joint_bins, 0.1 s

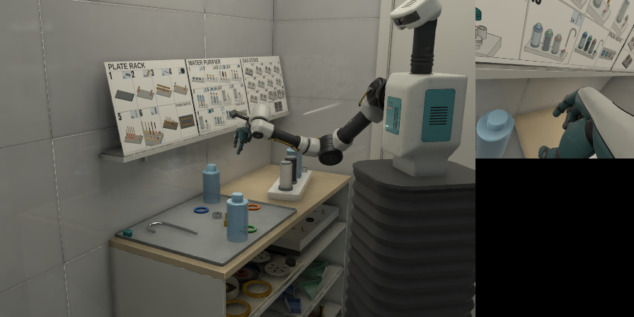R joints 18 39 96 -9 -94 82, 464 -570 241, 26 -19 -95, 4 -98 21, 33, tips 15 14 124, 15 80 126, 6 43 74, -10 41 66, -21 39 60. Torso joints 425. Base. Camera 764 1294 654, -16 -96 -24, -99 16 0

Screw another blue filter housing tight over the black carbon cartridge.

125 130 128 132 131 132 88 128 128 128 128 128 128 128 128 128 128 128 128 128 128 128 128 128 128 128
